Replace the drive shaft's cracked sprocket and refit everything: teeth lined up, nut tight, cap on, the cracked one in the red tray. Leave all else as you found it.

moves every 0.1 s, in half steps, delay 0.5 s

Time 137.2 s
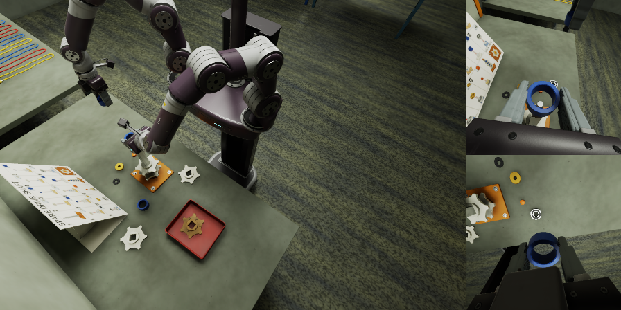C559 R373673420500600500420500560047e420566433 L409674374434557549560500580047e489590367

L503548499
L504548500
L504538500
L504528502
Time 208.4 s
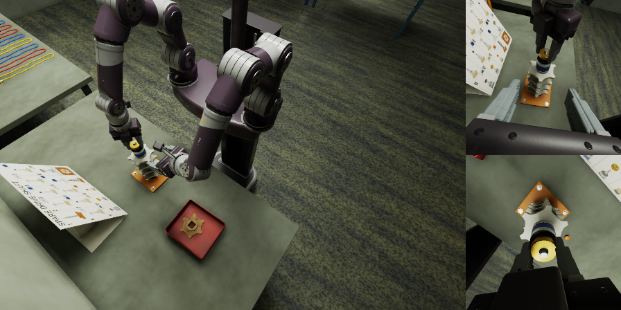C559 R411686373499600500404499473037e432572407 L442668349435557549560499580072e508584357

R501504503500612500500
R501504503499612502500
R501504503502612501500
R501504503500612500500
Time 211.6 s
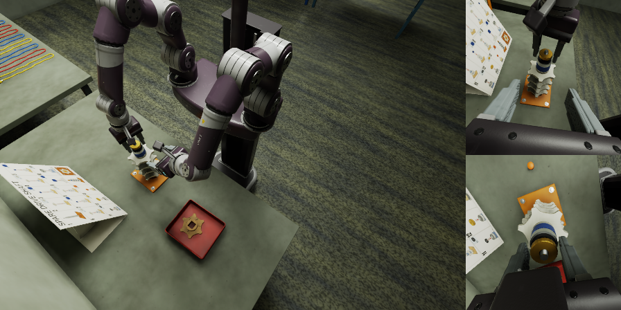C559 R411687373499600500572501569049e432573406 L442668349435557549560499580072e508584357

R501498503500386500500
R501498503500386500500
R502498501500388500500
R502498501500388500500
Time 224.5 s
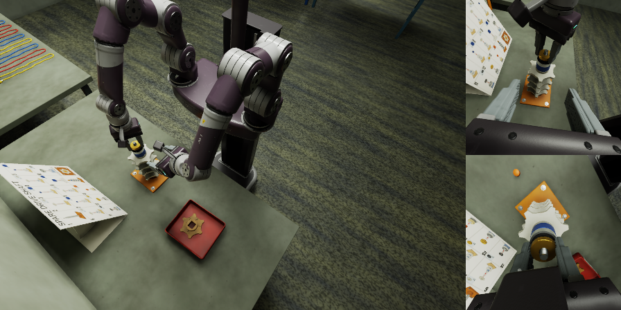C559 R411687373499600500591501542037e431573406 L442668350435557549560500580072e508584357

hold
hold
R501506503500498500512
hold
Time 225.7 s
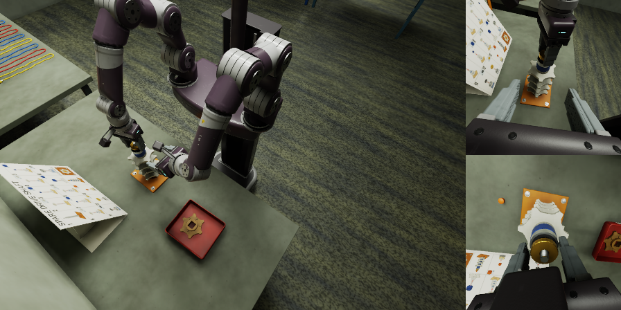C559 R411688373500600500596500473049e431573406 L442668349435557549560499580072e508584358

R501496503500388500500
R502498501500388500500
R502498501500388500500
R501498503501388498500
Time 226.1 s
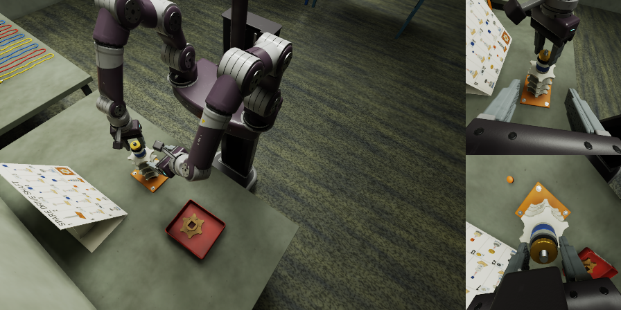C559 R411688373499600500594500534049e431573406 L442668350435557549560499580072e508584358

R501498503501386498500
R502498501500386500500
R502498501500388500500
R501498503500388500500
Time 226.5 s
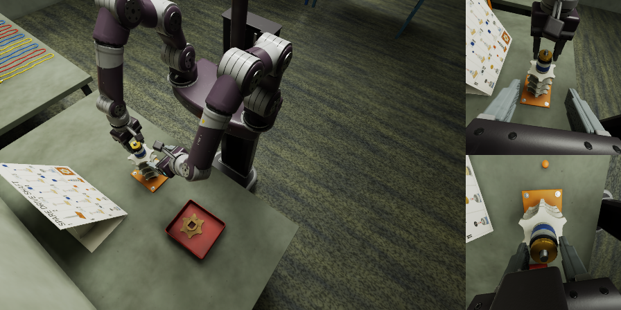C559 R410688373499600500539500592049e431573406 L442668350435557549560499580072e508584358

R501498503500388500500
R502498501500388500500
R502498501500388500500
R502498501500388500500
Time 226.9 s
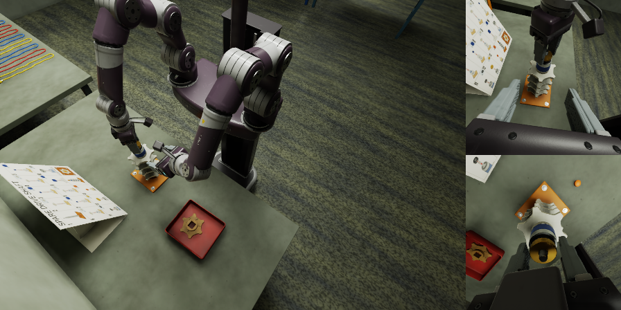C559 R410688373499600500458500591049e431573406 L442668350435557549560499580072e508584357

R501498503500388500500
R501498503500388500500
R501498503502388501500
R502498501502388501500
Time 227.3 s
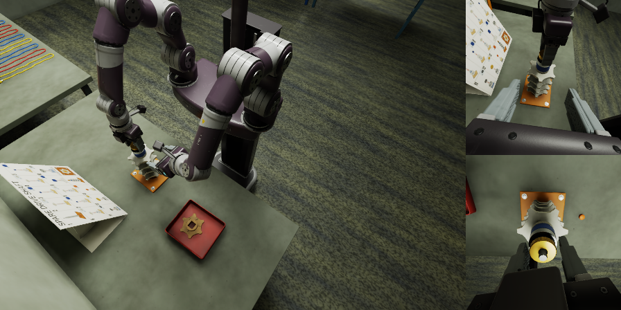C559 R410688373499600500405499532049e431573406 L442668350435557549560499580072e508584357

R502498501500386500500
R502498501500386500500
R501498503500388500500
R501498503500388500500
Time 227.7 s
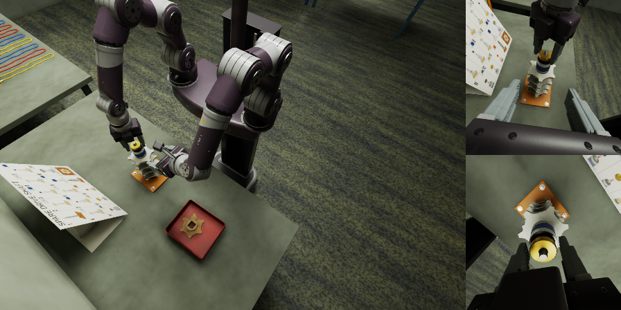C559 R410688373499600500408499462049e431573406 L442668350435557549560499580072e508584357

R501498503500388500500
R502498501500388500500
R502498501500412500500
R502498501500456500500
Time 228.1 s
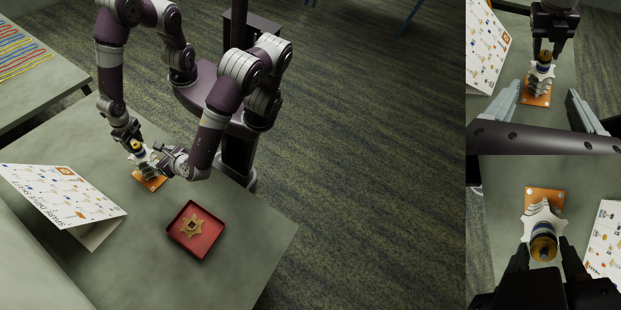C559 R411688373499600500476500403049e431573406 L442668350435557549560499580072e508584357

hold
hold
R501498503500500500460
R501498503500500500460
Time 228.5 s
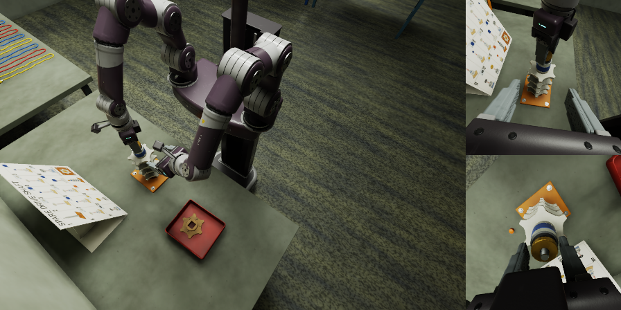C559 R411687373499600500554501416049e431573406 L442668350435557549560499580072e508584357

R499498502500500500462
R499498502
R499498502500526500500
R499500502500568500500
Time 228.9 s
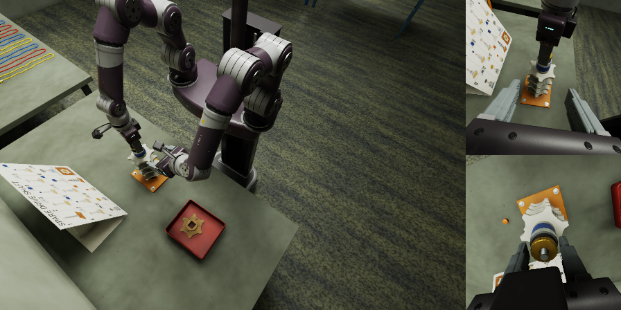C559 R411687373499600500570501428049e432573406 L442668350435557549560499580072e508584357

R499500502500598500500
R499500502500610500500
R499500502500612500500
R499500502499614502500
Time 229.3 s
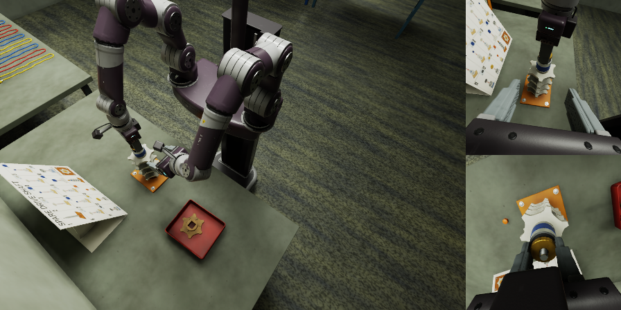C559 R411687373499600500570501428037e431573406 L442668349435557549560499580072e508584358

R498502504499614502500
R498502504499612502500
R498502504499612502500
R498502504499612502500
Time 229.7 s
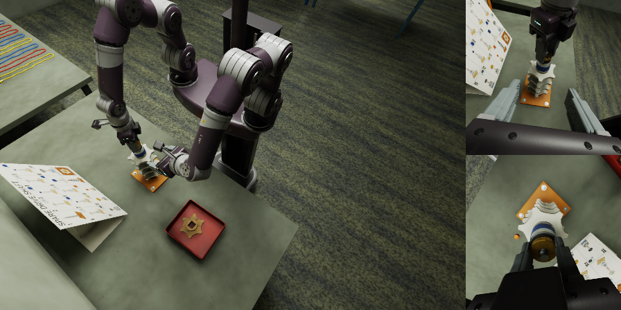C559 R411687373499600500516500401037e431573406 L442668349435557549560499580072e508584357

R500502504499612502500
R500502504499612502500
R500502504499614502500
R500504504499614502500
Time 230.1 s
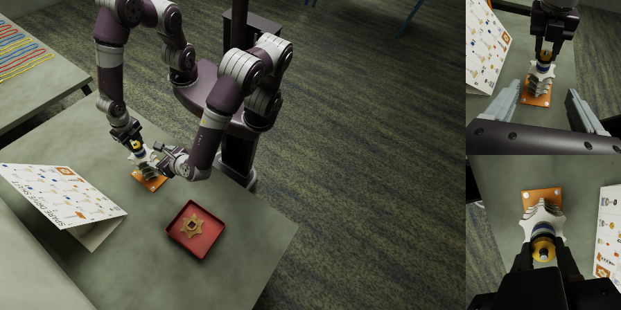C559 R411687373499600500439500421037e431573406 L442668349435557549560499580072e508584357

R500504504499612502500
R500504504499612502500
R500504504502612501500
R500504504502612501500
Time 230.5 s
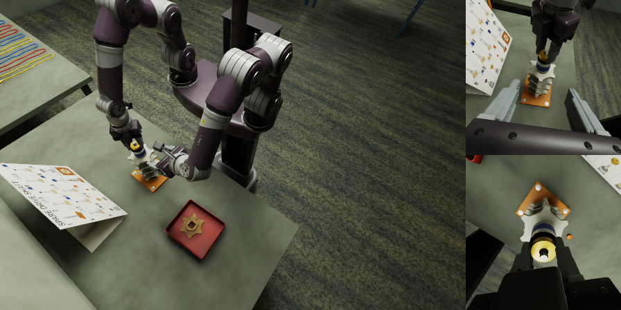C559 R411688373500600500401500489037e431573406 L442668349435557549560499580072e508584357

R501504503500614500500
R501504503500618500500
R501504503502616501500
R501504503500614500500
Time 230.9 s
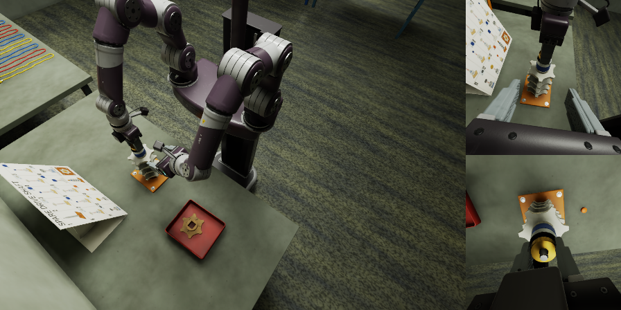C559 R411688373500600500424500565037e431573406 L442668350435557549560500580072e508584357

R501502503499592502500
R501502503502548501500
R501500503500514500500
hold
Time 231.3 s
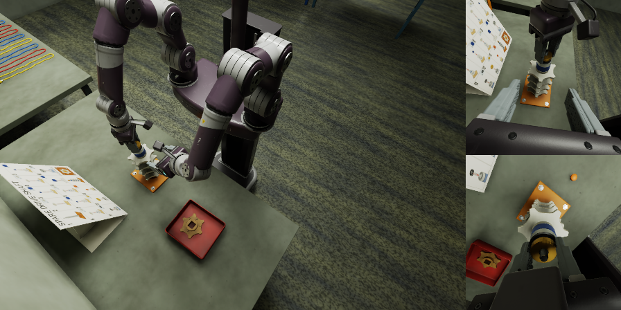C559 R410688373500600500494500600038e431573406 L442668350435557549560499580072e508584357

hold
R502500501500504500516
hold
hold
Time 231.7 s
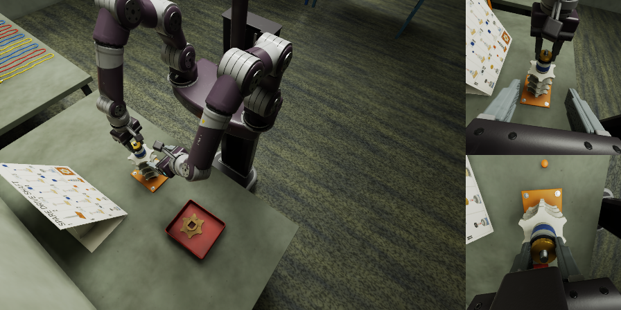C559 R410688373499600500550500587037e431573406 L442668350435557549560499580072e508584357

R501498503
R501490503
R501478503
R501458503500500500491
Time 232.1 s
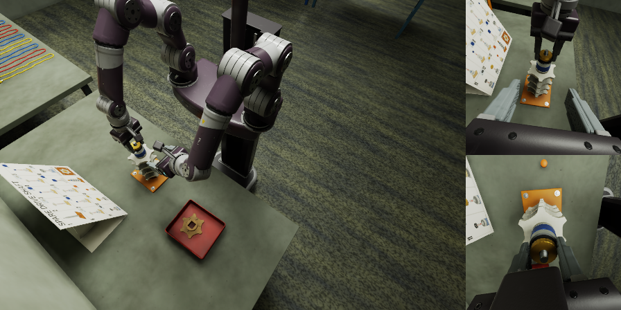C559 R410688373499600500551500586042e431573406 L442668349435557549560499580072e508584357

R501436503
R485434517500494500500
R458452541500484500500
R438490558500474500500
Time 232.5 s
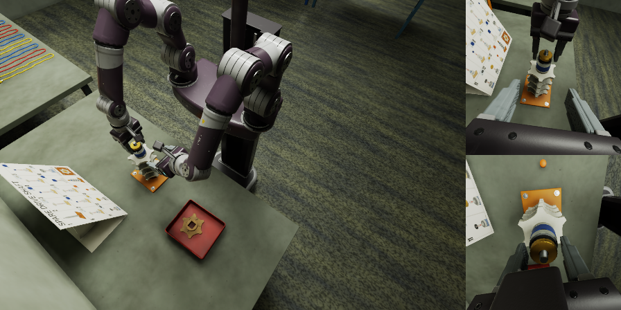C559 R410688373500600500552500586053e431573406 L442668350435557549560499580072e508584358

R434532562500470500500
R443568554502468501497
R459590540502468501497
R471604530502468501500
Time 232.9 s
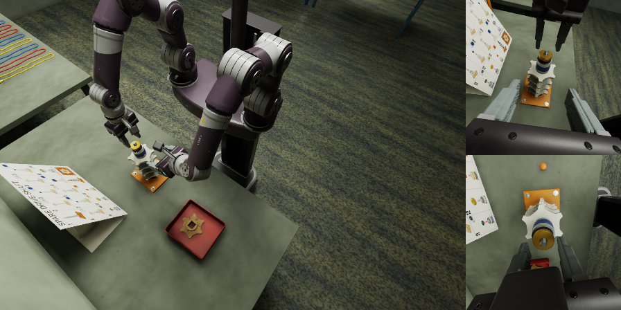C559 R409677374499600500551501586044e434567413 L442668350435557550560499580072e508584358

R477606526499468502500
R477606526499470502500
R477608526499470502500
R477608526499470502500
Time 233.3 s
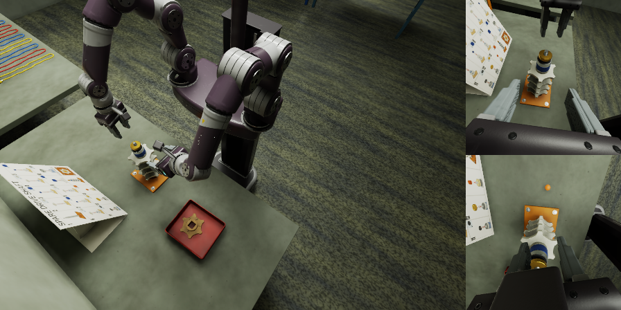C559 R396682386500600499532501595041e426569416 L442668350435557549560500580072e508584357

R478608525499470502500
R478602525501472503500
R479594523501474503500
R484576519499478502500
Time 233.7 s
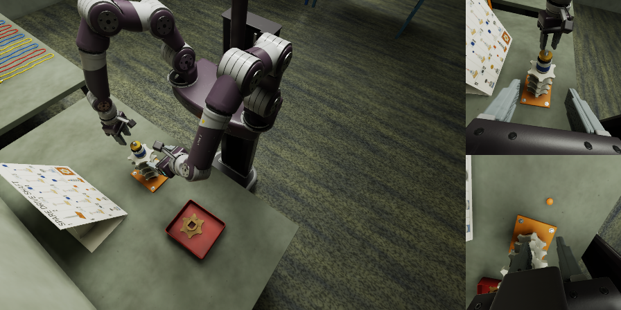C559 R390703391501600500510500599041e413583410 L442668349435557549560500580072e508584358

R491552513499484502500
R496528507499492502500
R501510503
hold
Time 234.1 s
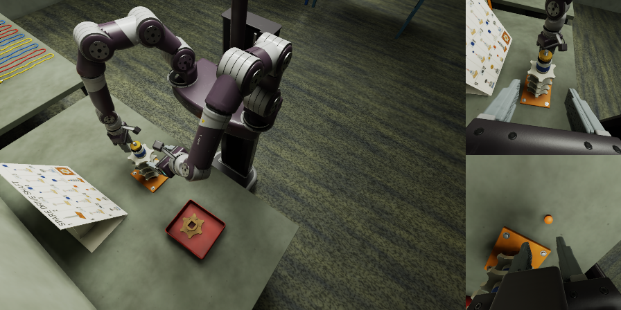C559 R385726396501600500489500599041e401602407 L442668350435557549560500580072e508584358

hold
R502512501
R502524501
R502534501
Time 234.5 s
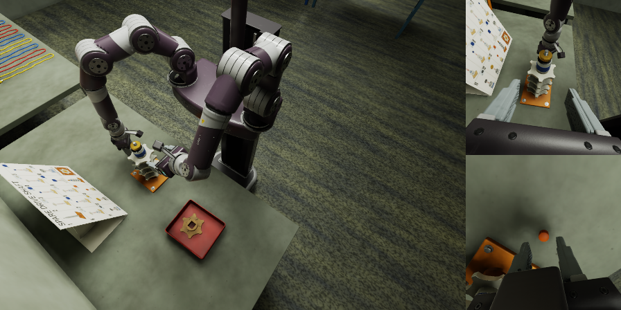C559 R382738398500600500477500597041e396613407 L442668350435557549560500580072e508584358

R504534502
R504528502
R502516501
R500508500
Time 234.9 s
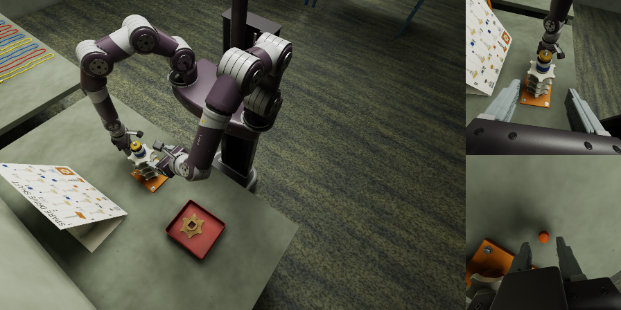C559 R382739398500600500477500597041e396614407 L442668350435557549560500580072e508584358

R502504501
R502502501
R502502501
hold
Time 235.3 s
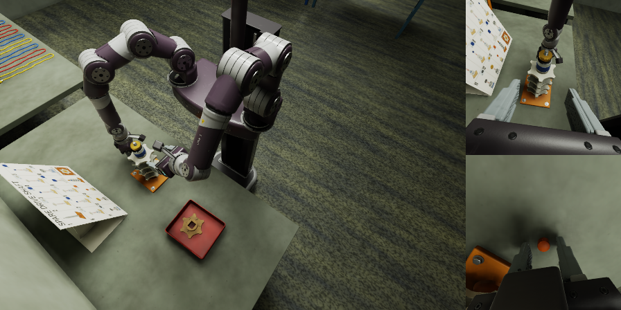C559 R383747399500600500477500597041e395621406 L442668350435557549560499580072e508584358

hold
R502498501500500500460
hold
hold
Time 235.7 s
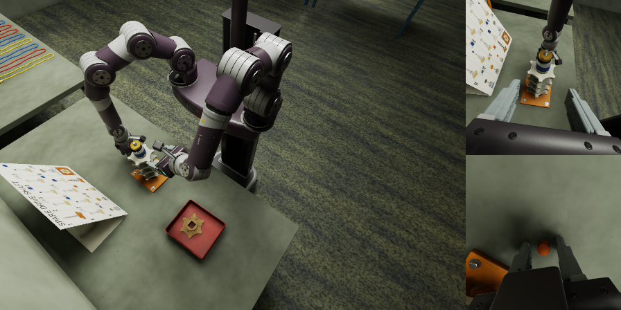C559 R383748399500600500477500597041e394623406 L442668350435557549560499580072e508584358

hold
R502494501
R502484501
R501470498
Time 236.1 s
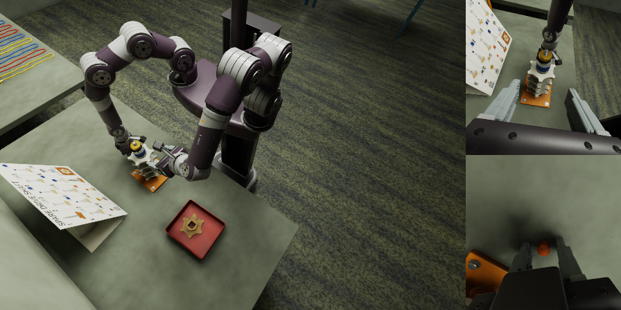C559 R383748399500600500477500597027e394623406 L442668350435557549560499580072e508584358

R502446496500496500500
R502424492500490500500
R504406484500484500500
R504396475500478500500
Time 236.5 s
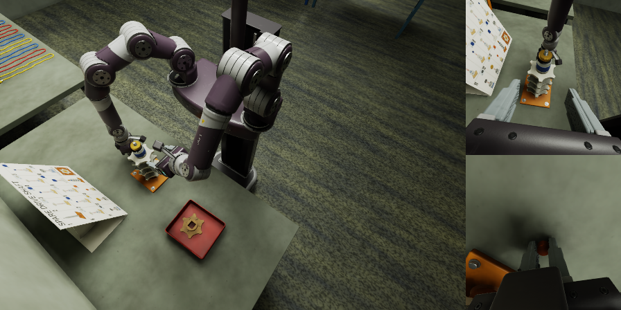C559 R383748399500600500477500597019e394623406 L442668350435557549560499580072e508584358

R504390471501472498500
R503390468501472498500
R503390468501472498500
R505390469501472498500
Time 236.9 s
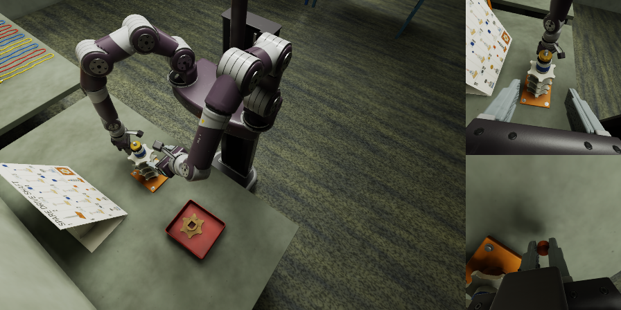C559 R383735397500600500473500596019e396613406 L442668350435557549560499580072e508584358

R503388468501472498500
R505388469500472500500
R517392468500470500500
R533402463501466498500
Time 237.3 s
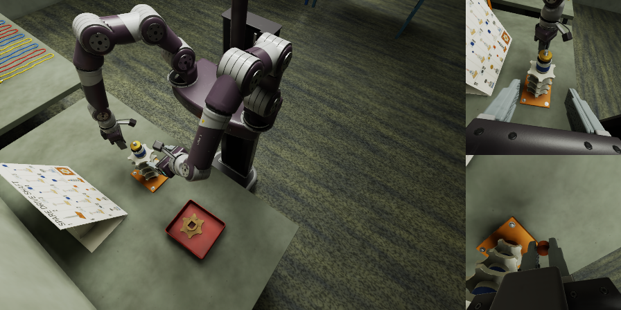C559 R383713391499600500455500590019e405594407 L442668350435557550560499580072e508584357

R562428463501466498500
R588458465501468498500
R598482468501472498500
R593494474501476498500
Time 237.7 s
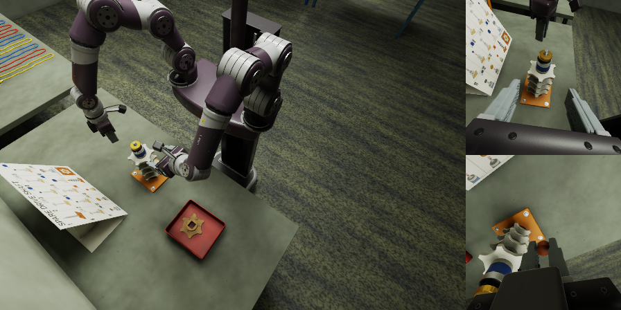C559 R384690384499600500438500579019e415579411 L442668350435557550560499580072e508584357

R568500481498482499500
R544500489498488499500
R522500496
R509498500501498498500
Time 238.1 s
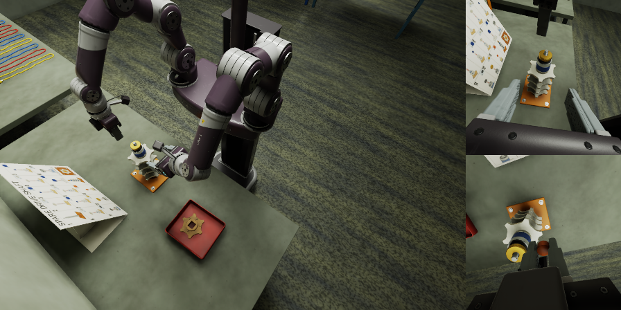C559 R398677377499600500422499562019e427569413 L442668350435557549560499580072e508584357

R502498501
hold
R501500503
R501506503
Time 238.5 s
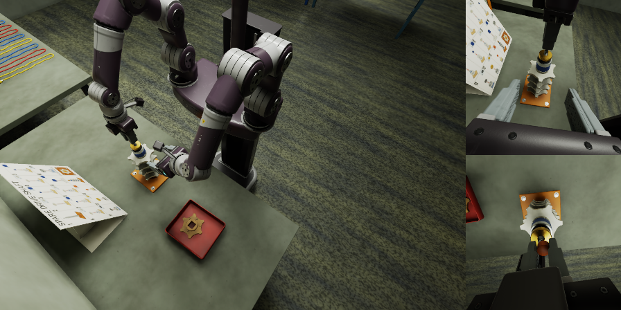C559 R410677373499600500415499553019e435568412 L442668350435557549560499580072e508584357

R504510502
R502514501
R502514501
R501512503498500499500
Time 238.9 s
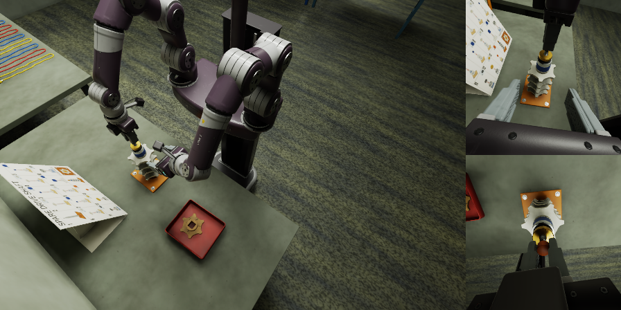C559 R411677373499600500415499553019e435568412 L442668350435557549560499580072e508584357

R502508501
R501504503
hold
hold
